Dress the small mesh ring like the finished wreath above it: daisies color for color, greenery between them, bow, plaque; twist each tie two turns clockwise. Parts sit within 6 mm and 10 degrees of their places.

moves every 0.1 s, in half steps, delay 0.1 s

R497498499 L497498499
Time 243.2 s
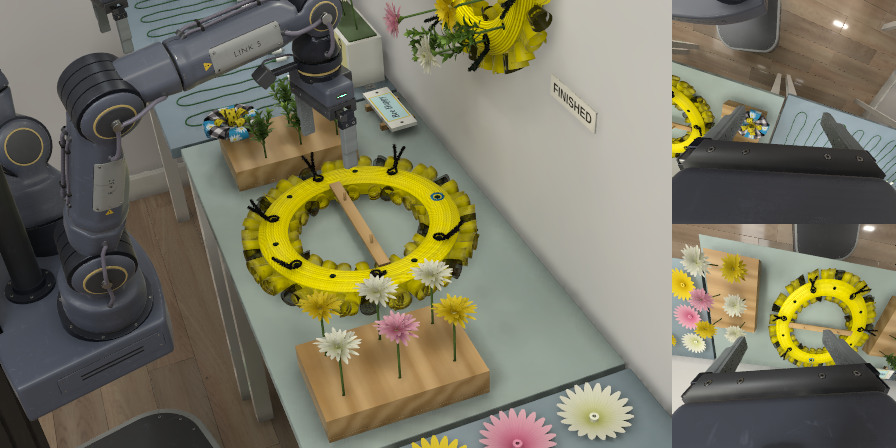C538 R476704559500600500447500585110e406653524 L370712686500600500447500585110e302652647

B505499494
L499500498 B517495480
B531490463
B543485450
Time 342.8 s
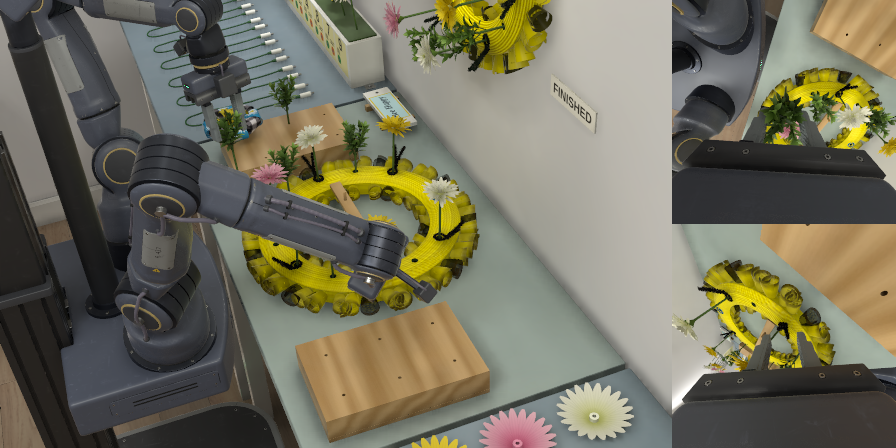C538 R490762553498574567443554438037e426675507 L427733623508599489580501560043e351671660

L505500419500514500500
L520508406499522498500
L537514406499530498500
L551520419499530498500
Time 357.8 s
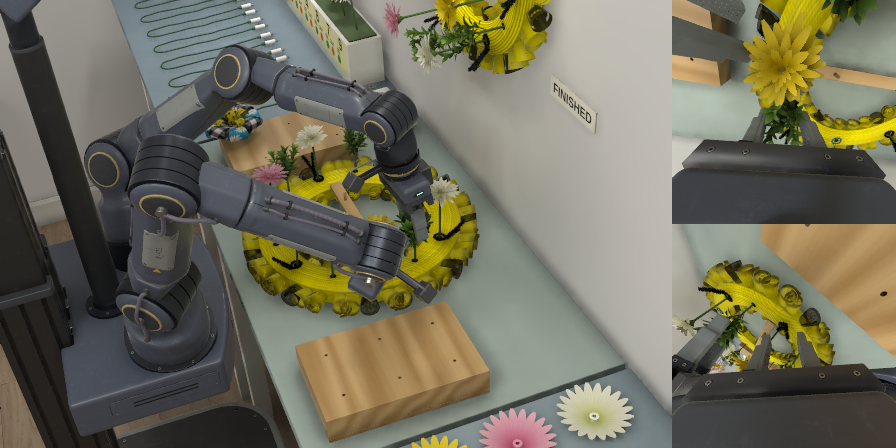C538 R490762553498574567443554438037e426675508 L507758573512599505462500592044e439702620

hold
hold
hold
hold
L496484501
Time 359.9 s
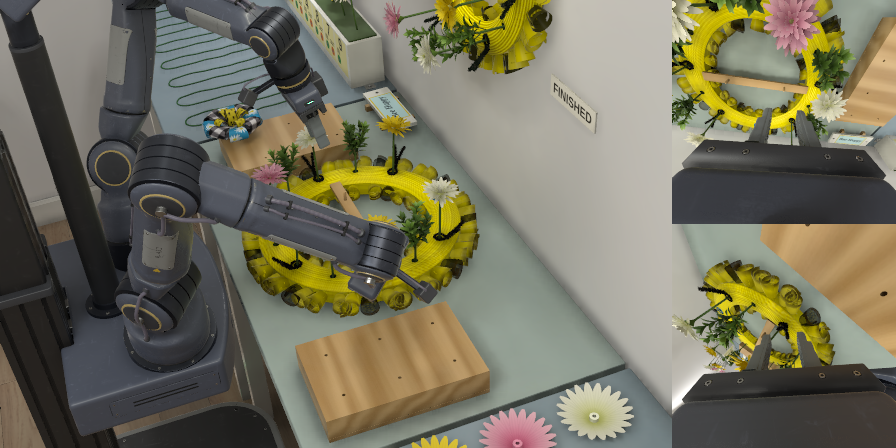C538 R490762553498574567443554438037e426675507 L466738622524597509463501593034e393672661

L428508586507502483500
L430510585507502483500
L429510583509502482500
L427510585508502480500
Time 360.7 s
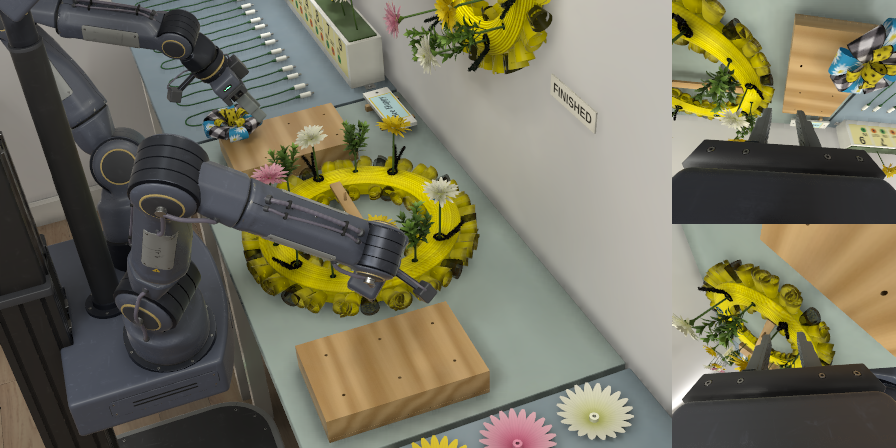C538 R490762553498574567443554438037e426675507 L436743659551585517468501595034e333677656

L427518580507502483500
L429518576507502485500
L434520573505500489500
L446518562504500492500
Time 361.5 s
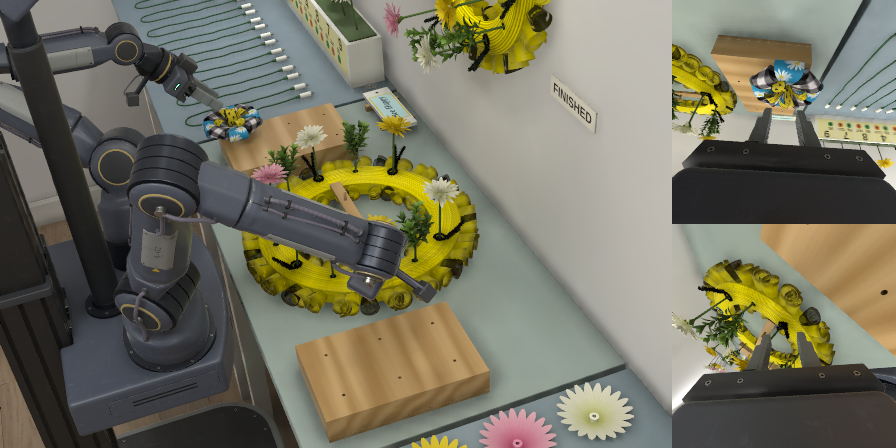C538 R490762553498574567443554438037e426675507 L413751684564574520470501595034e303700646

hold
hold
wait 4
L502500499
hold
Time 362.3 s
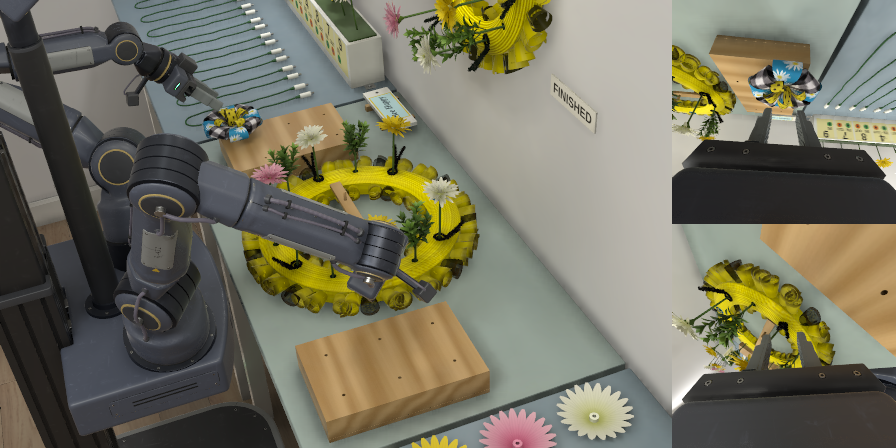C538 R490762553498574567443554438037e426675507 L413751684564574520469500595034e303700646

hold
hold
L507508503
L515518504
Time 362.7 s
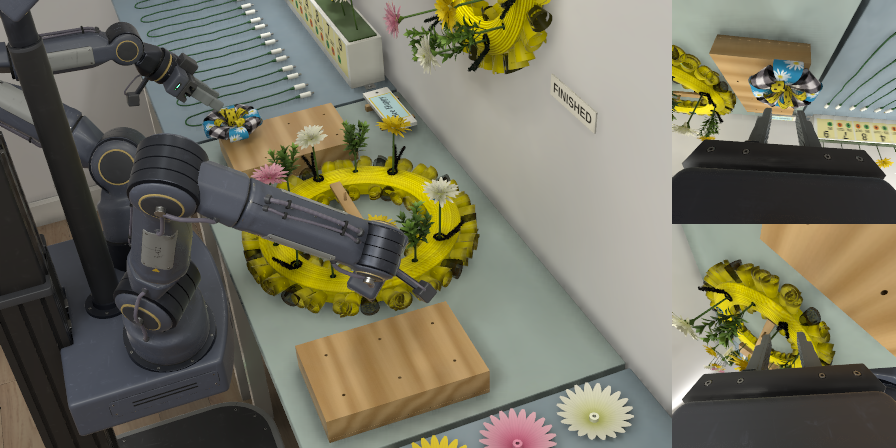C538 R490762553498574567443554438037e426675507 L414751684564574520469500595034e303700646

L522526507
L522526507
L518520505
L512514504
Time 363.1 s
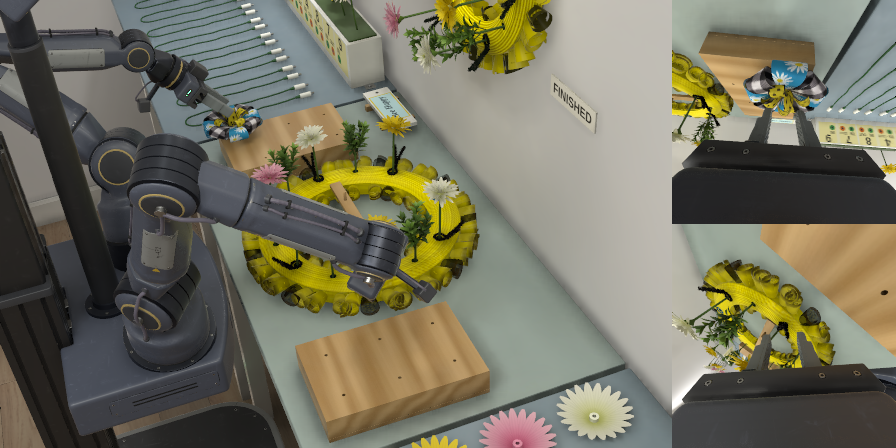C538 R490762553498574567443554438037e426675507 L418756685564575520469501595034e308694649

L504508502
hold
hold
L500498500502500499474
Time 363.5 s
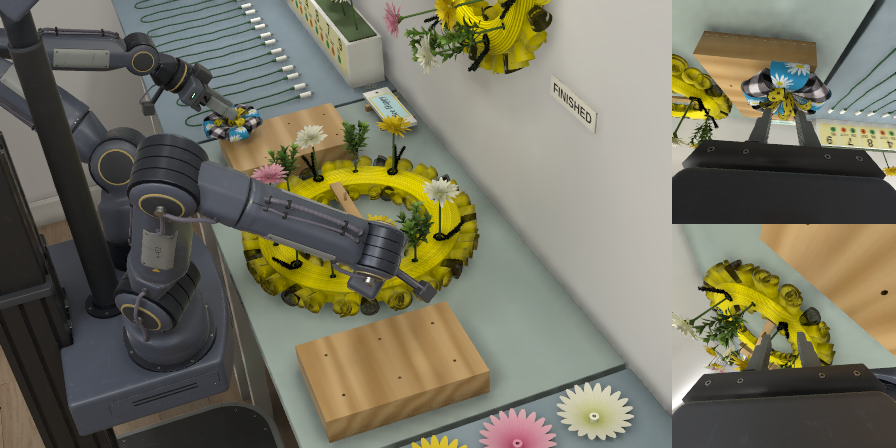C538 R490762553498574567443554438037e426675507 L420758686564574520469500595034e311691651

hold
hold
hold
hold
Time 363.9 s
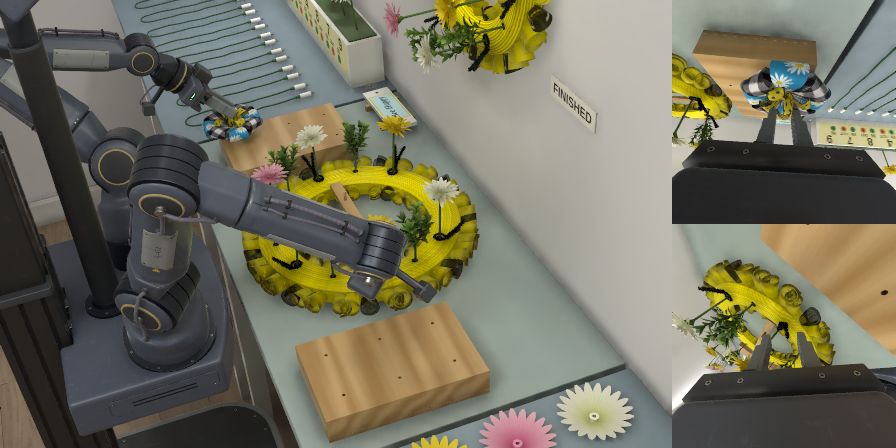C538 R490762553498574567443554438037e426675507 L420758686564574521469500595020e311691650

hold
hold
hold
hold
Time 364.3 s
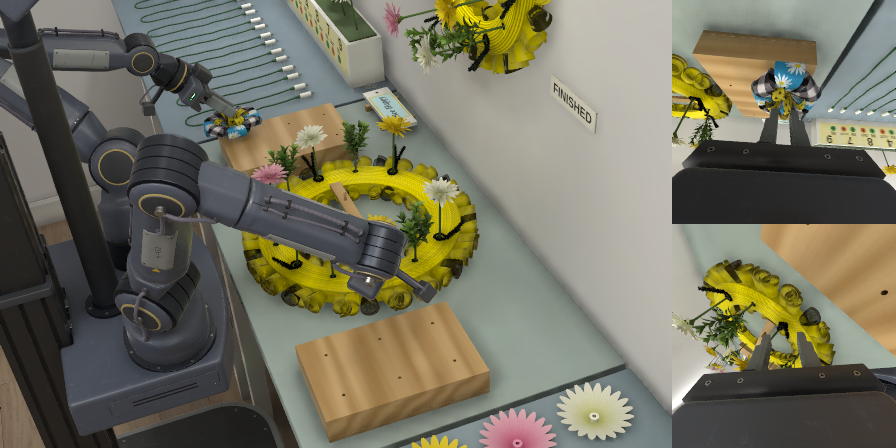C538 R490762553498574567443554438037e426675507 L420758686564574521469500595015e311691650

hold
hold
L498476501
L498452501
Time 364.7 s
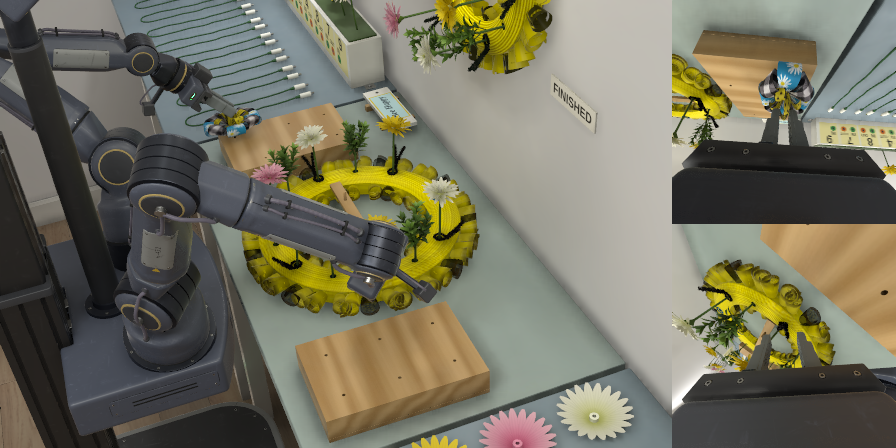C538 R490762553498574567443554438037e426675507 L420757686564574521469500595012e311691650

L500446500
L501450497
L502458489
L506464477
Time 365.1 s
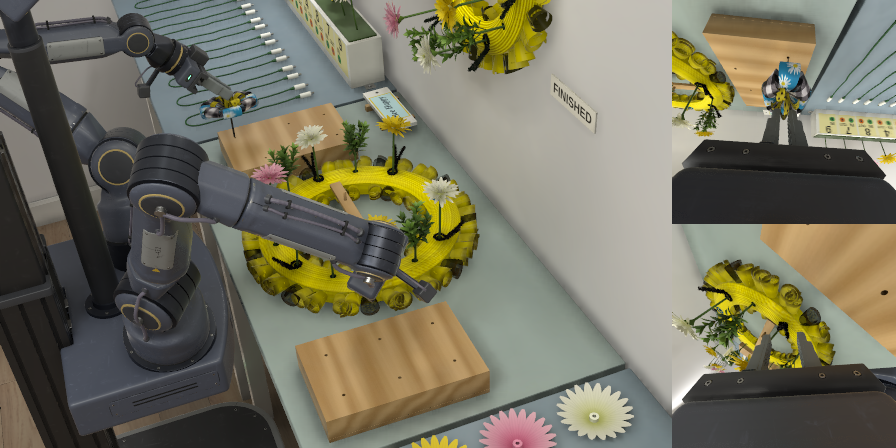C538 R490762553498574567443554438037e426675507 L420746685564574521469500595011e308694650

L515458455
L526446436
L534440426
L542438420e531470510
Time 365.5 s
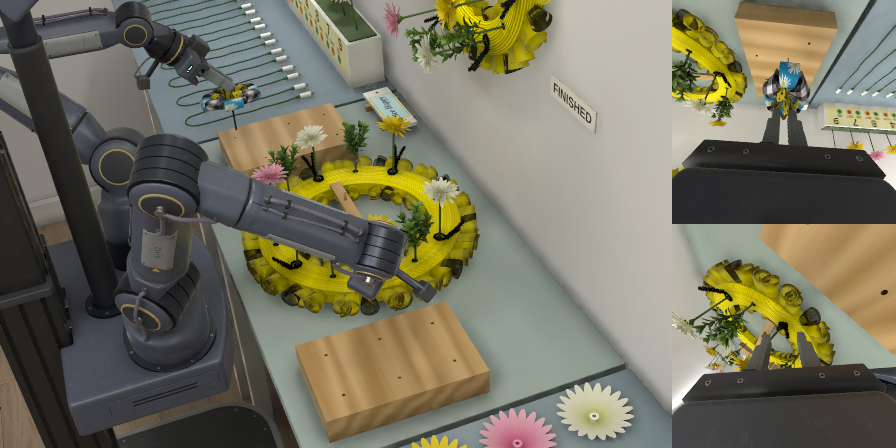C538 R490762553498574567443554438037e426675507 L424736675564574521469500595010e309693648

L551442419
L556446420
L563452422498500501500
L568456423
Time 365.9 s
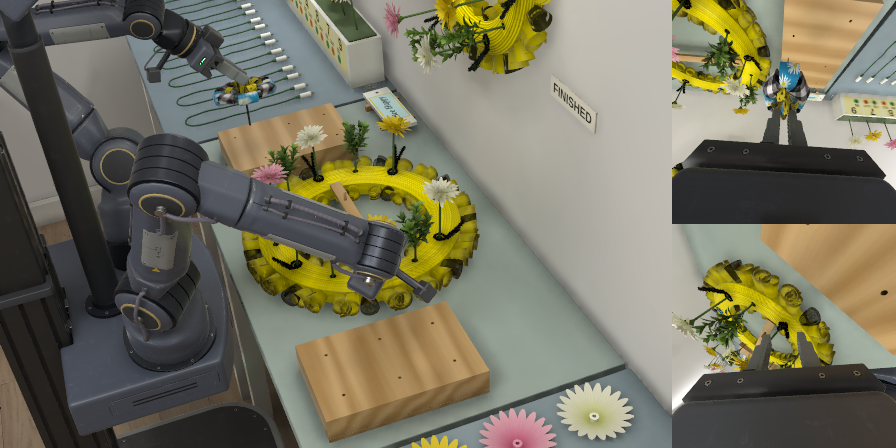C538 R490762553498574567443554438037e426675507 L435724657564574521469499595010e318685650

L576464428
L578470434
L584474435
L589480438
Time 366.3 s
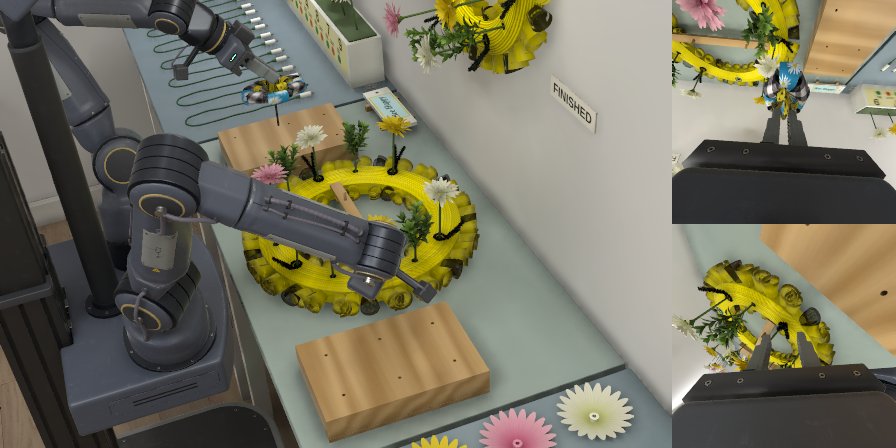C538 R490762553498574567443554438037e426675507 L452716642563575521469500595010e338674654

L593490445
L594498449
L596506456
L598512459501500497500
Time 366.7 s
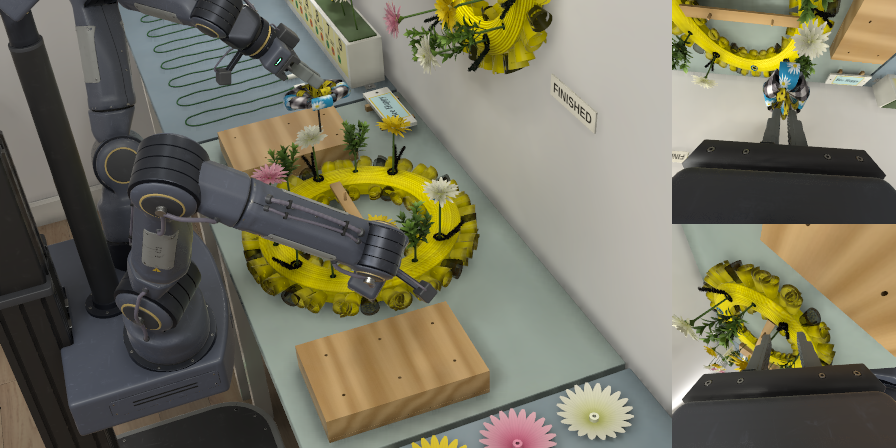C538 R490762553498574567443554438037e426675507 L473715630563575521469500595010e371670666

L597520464
L598528469
L598538476
L592544482
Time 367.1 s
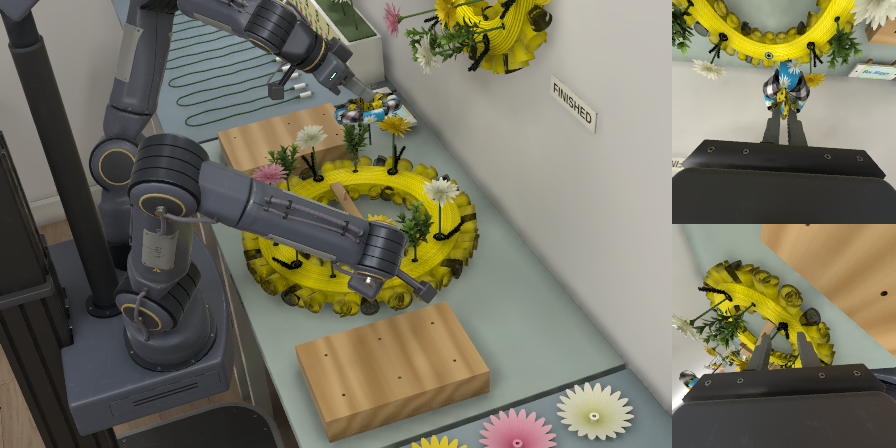C538 R490762553498574567443554438037e426675508 L495720622563575521468500595010e400676666

L589552487
L586562491
L573570496
L554572501
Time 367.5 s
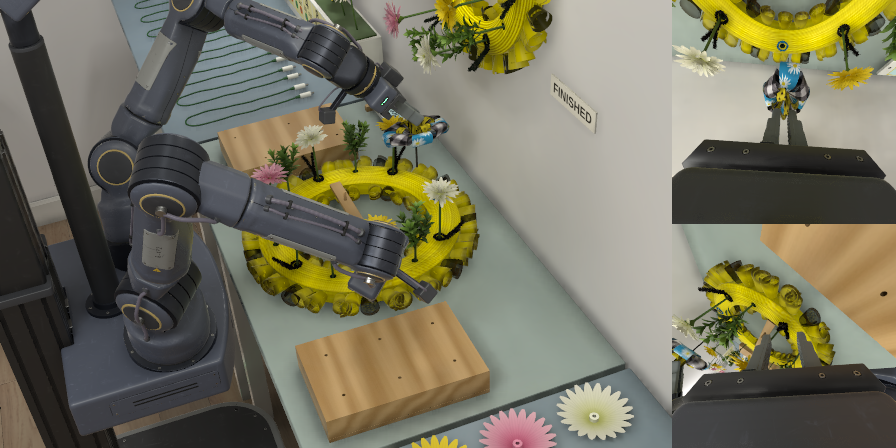C538 R490762553498574567443554438037e426675508 L515733619563575521468500595010e419684660

L531562503500500500500
L514544503e521522502
L504524502
L497506502
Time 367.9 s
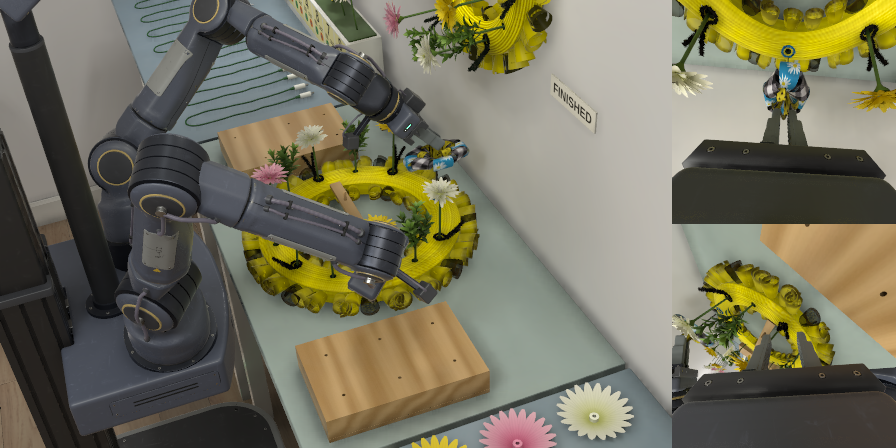C538 R490762553498574567443554438037e426675508 L522745618563575522468500595010e427690658

hold
L497498502
hold
hold
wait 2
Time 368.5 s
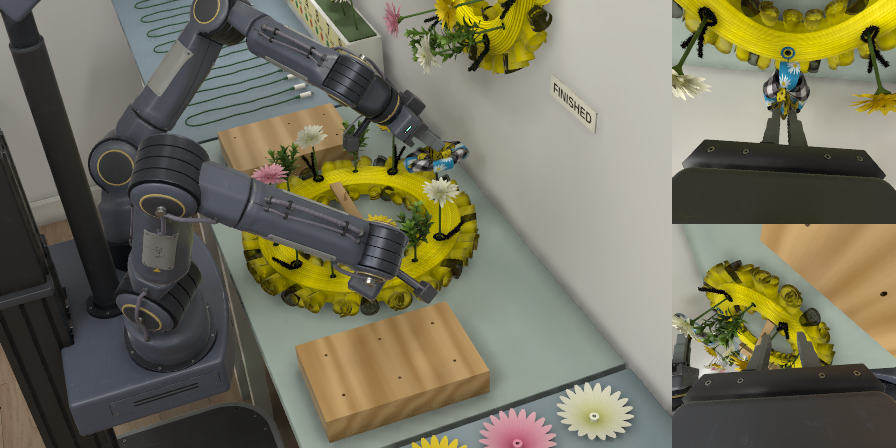C538 R490762553498574567443554438037e426675508 L521745619563575522468500595010e427691659

hold
L497498502
hold
hold
L496498501
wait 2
L498506501
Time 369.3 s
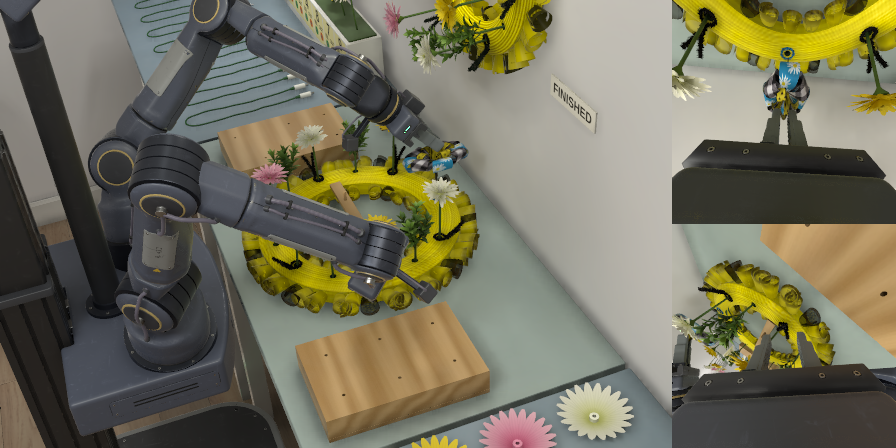C538 R490762553498574567443554438037e426675508 L521745619563575521468500595010e427691659

L499514498
L499520498
L497522499
L497528502
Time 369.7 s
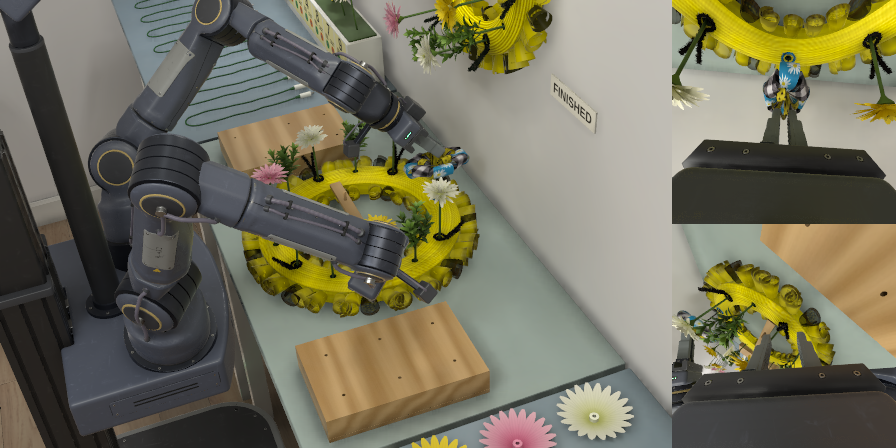C538 R490762553498574567443554438037e426675508 L521749618563575521468500595010e428691659

L497534502
L498534501
L498528501
L498516501
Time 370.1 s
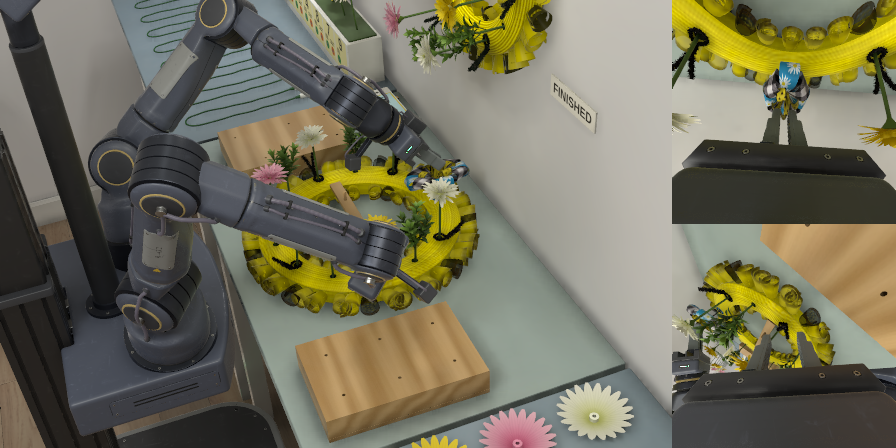C538 R490762553498574567443554438037e426675508 L521756618563575522468500595010e429693659

L497504502
hold
hold
L498498501499500498524
hold
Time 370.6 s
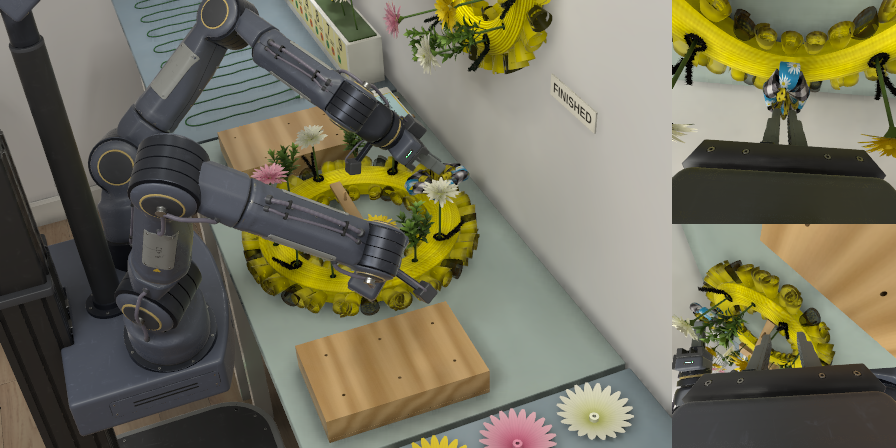C538 R490762553498574567443554438037e426675508 L521758618563575521468500595010e430693659

L497498502500500500500
hold
L497498499
hold
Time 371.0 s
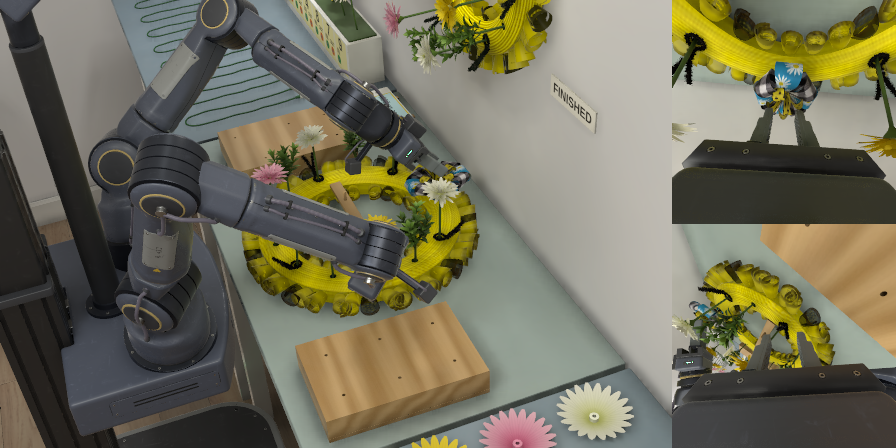C538 R490762553498574567443554438037e426675508 L521758619563575521468500595034e430693659

L494496499
L482480495
L465460492500502500540
L448438492503510505540e463472516
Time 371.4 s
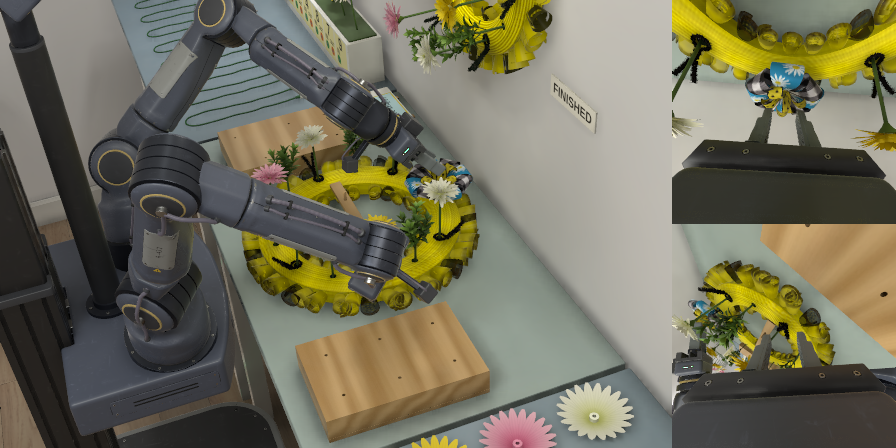C538 R490762553498574567443554438037e426675508 L519755618563575521468500595034e429692659

L438426499504518509540
L440426522506524513540
L445432548507530514540
L459454567507532517527
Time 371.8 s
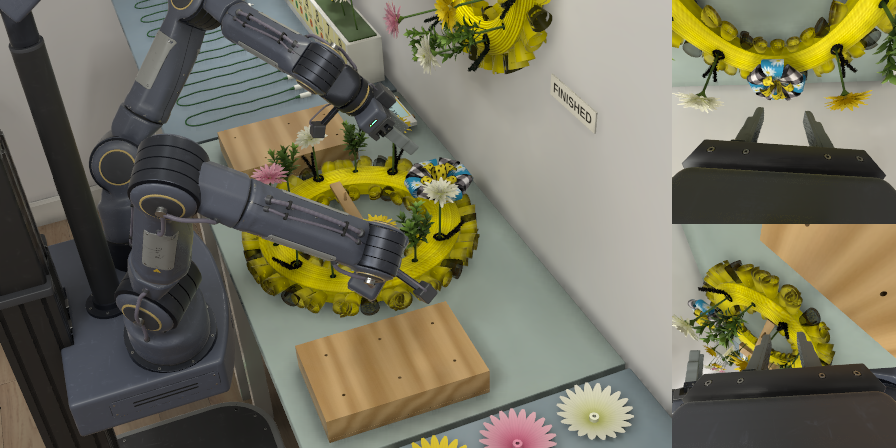C538 R490762553498574567443554438037e426675508 L507740620560578515483494598064e418685664

L471474581507532517500e451500559
L481488589507534517500e461510556
L486498588507534517500e471516549
L489506583509534516500e484520543
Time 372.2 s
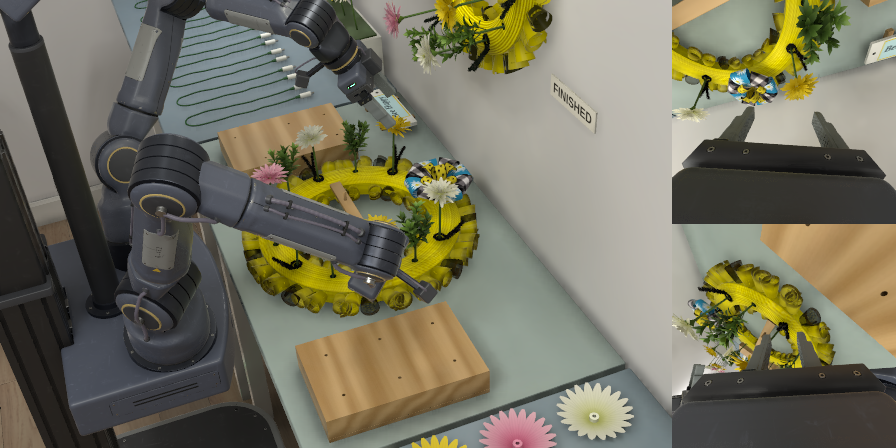C538 R490762553498574567443554438037e426675507 L501735637553585505509489599084e406684676

L491510579509534516500
L493516578509534516500
L495518577509534516500
L496520576510534518500
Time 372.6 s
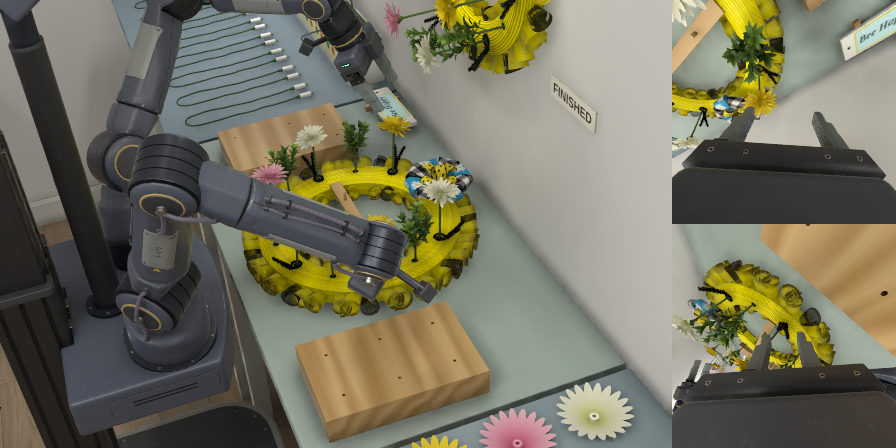C538 R490762553498574567443554438037e426675508 L500738655542591498536485592084e403688685

L497522573510534518500
L498526574509534516500e523538526
L498528574509532516500e525540522
L498530577509534516500e529540517
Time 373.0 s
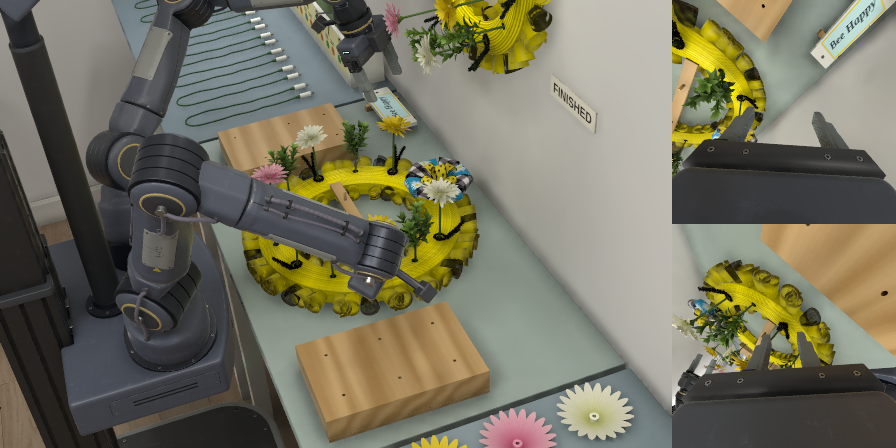C538 R490762553498574567443554438037e426675508 L500743671529595495560486579084e406695691

L498532577509534516500e531538513
L498536582510534518500e536540509
L501540582509534516500
L503546585509534516500
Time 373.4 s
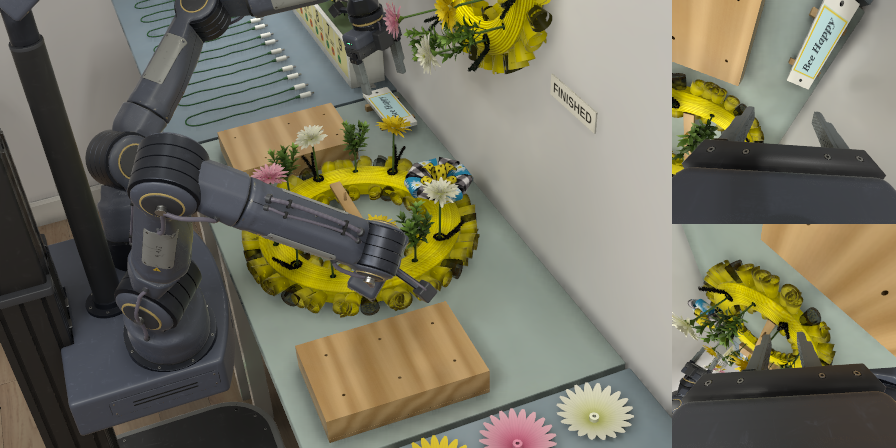C538 R490762553498574567443554438037e426675508 L500751688515599495579491560084e413704694

L501554589509532516500
L503558581509528513500
L501562575508526512500
L502554552506518508500
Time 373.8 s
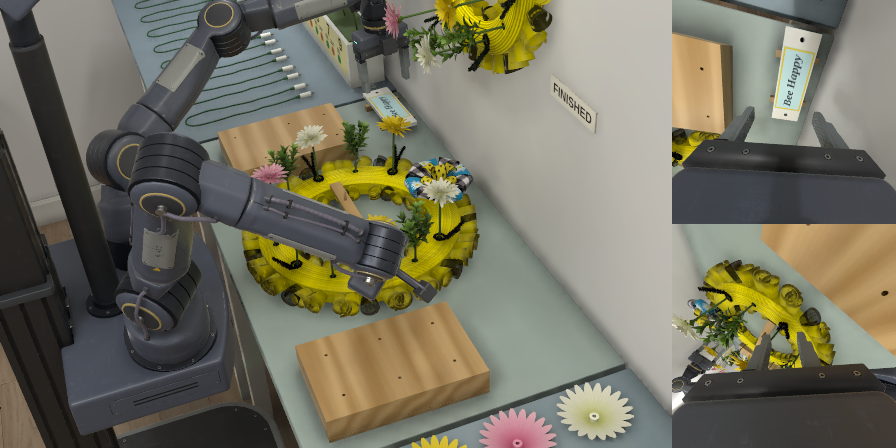C538 R490762553498574567443554438037e426675508 L501763707503600498592498540084e422714694

L501542529503510505500
L500520510
L498506504
hold
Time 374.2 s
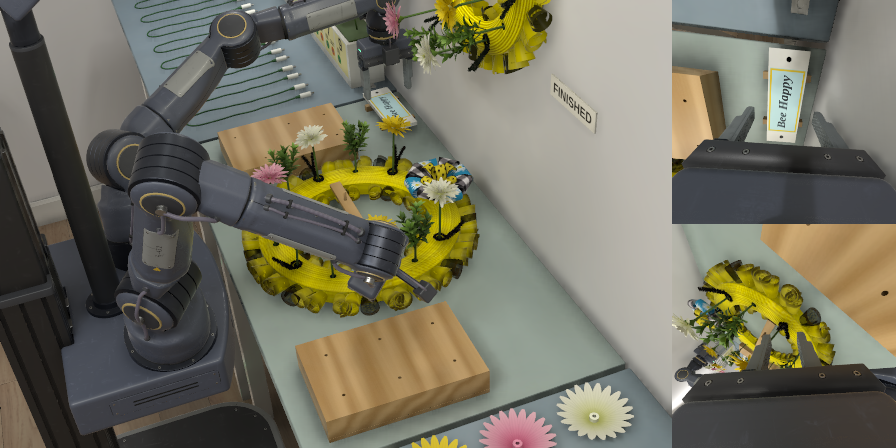C538 R490762553498574567443554438037e426675508 L501771713500600500594500534084e426720693

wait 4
L498498497
hold
L499498498
hold
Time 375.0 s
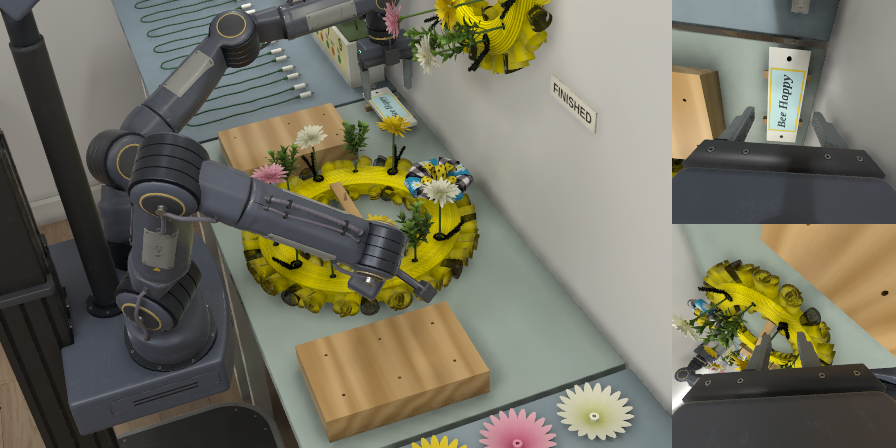C538 R490762553498574567443554438037e426675508 L502770713500600500594500534084e426720693

hold
L496516501
L496536501
L496546501500502500500
L497548499e497526514
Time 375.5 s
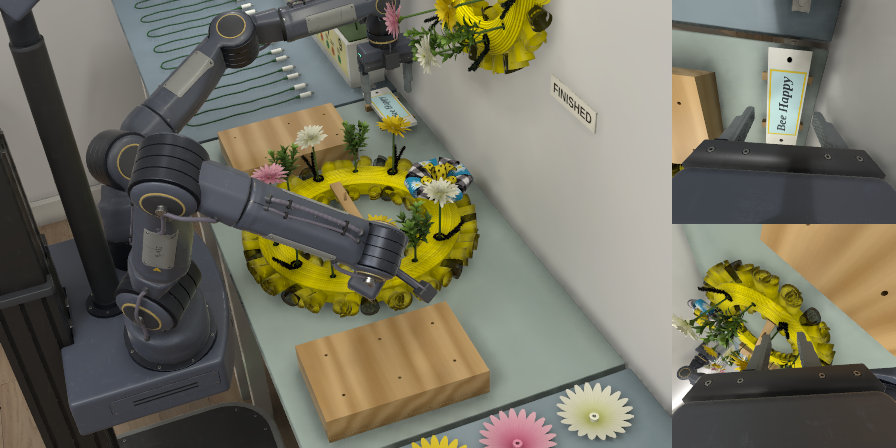C538 R490762553498574567443554438037e426675508 L501774713500600500594500534084e425721694

L497538499
L497526499
L497512499
hold
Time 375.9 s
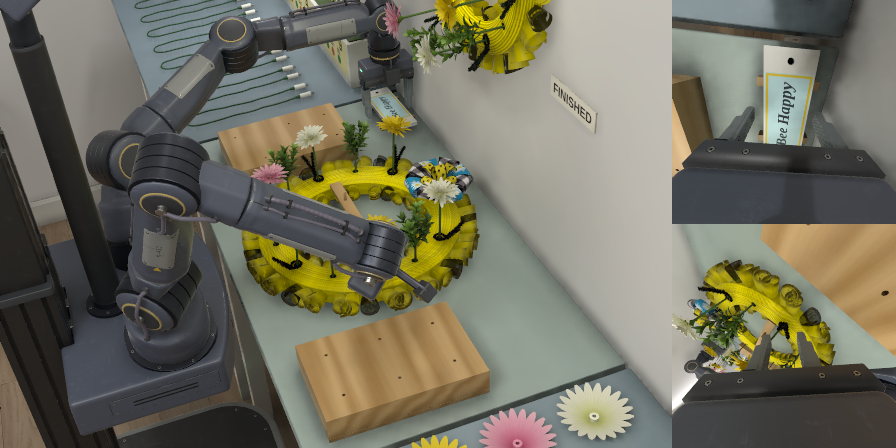C538 R490762553498574567443554438037e426675508 L501783713500600500594500533084e424725697

hold
L499498498500500500466
hold
hold
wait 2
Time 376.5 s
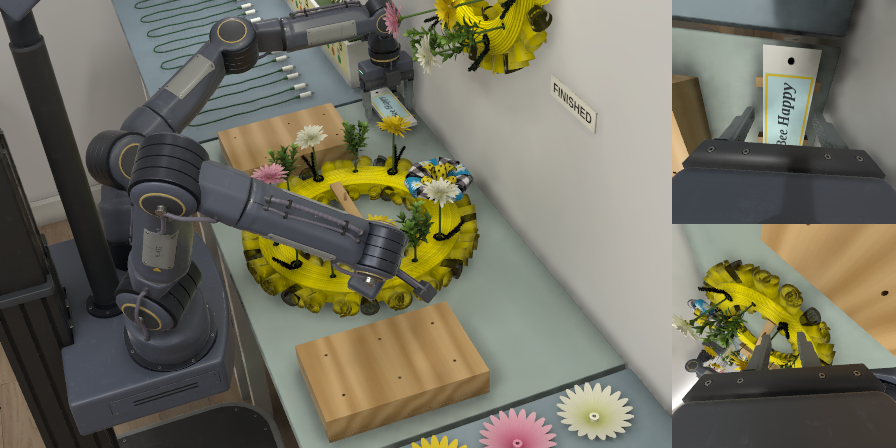C538 R490762553498574567443554438037e426675508 L501784713500600500594500533080e425725697

hold
hold
hold
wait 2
L497476499
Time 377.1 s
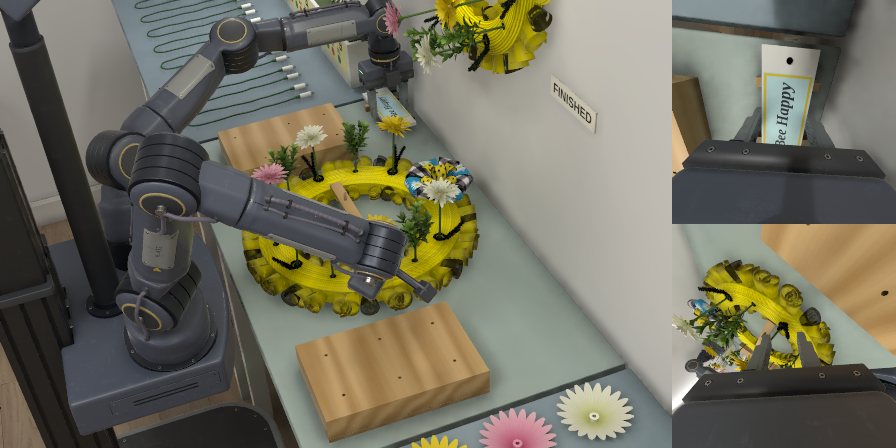C538 R490762553498574567443554438037e426675508 L501784713500600500594500533059e424725697

L497450499
L498436497
L495434493500496500500
L485432474500484500500
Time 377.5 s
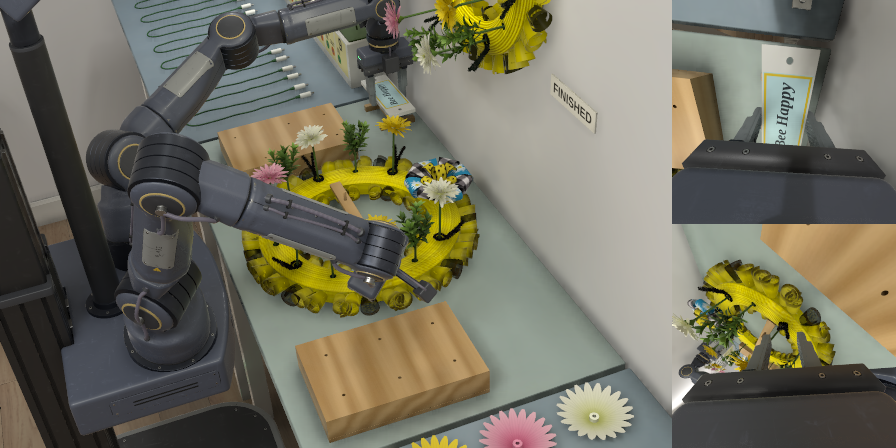C538 R490762553498574567443554438037e426675508 L501774712500600500594500534059e425722695

L473434453500472500500
L464438435500460500500e459450504
L461442422500450500500e460450501
L462446417500446500500
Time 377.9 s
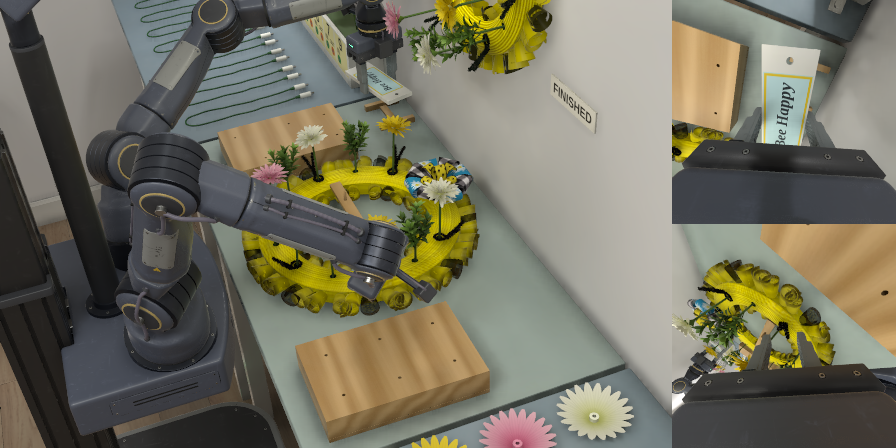C538 R490762553498574567443554438037e426675508 L495760702500600500583500555059e419712694

L464452416498444501500
L465458422498444501500
L466462423500442500500
L470464426500442500500
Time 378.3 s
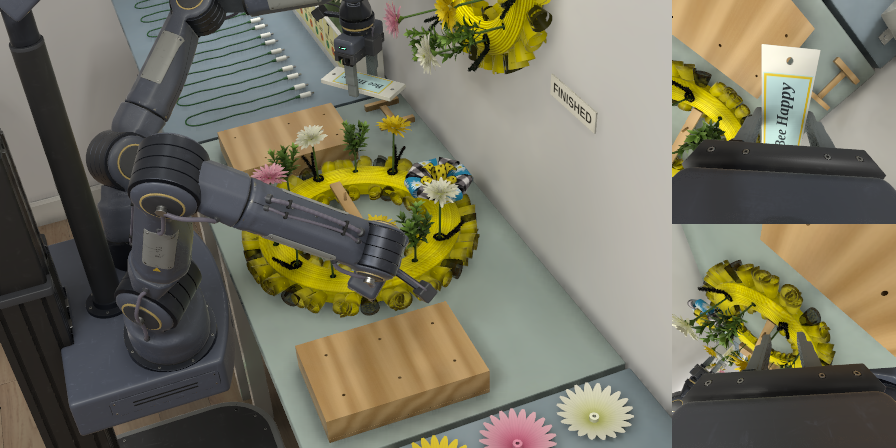C538 R490762553498574567443554438037e426675508 L488750684500600501553500585059e411700692

L473468429497444499500e486470480
L475470432497444499500e487474482
L475472432500442500500e488472476
L475472429500442500500
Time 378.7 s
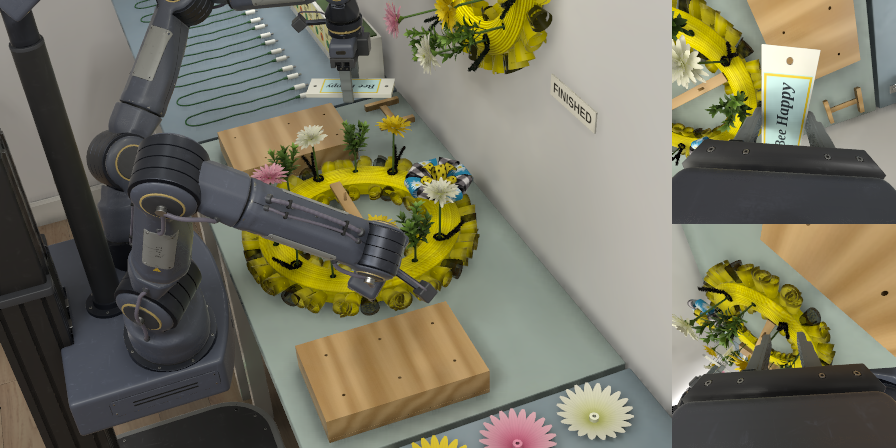C538 R490762553498574567443554438037e426675508 L482743669500600500513500599059e406693687

L478476433500444500500
L479476432498442501500
L481478430498442501500
L483480429500444500500
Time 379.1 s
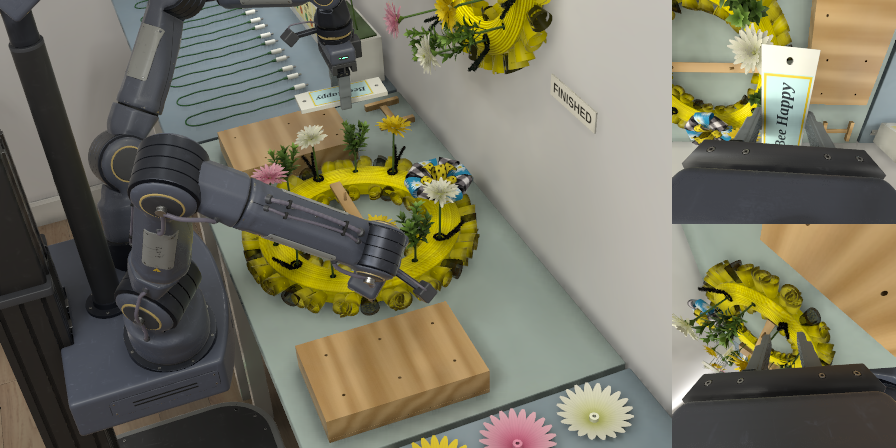C538 R490762553498574567443554438037e426675508 L478738653500600500470500595059e405686681

L484484431499444498500
L486486427499442498500e508488473
L488488426500442500500e515492473
L491494424500444500500
